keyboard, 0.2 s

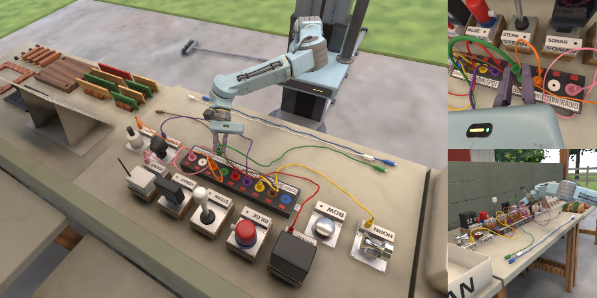R -77 623 514, -16 52 -84, -99 -4 16, 15. Camera 768, -7 77 63, 100 9 0

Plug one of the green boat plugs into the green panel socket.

> f31 s7 k2 e1 l1 x15
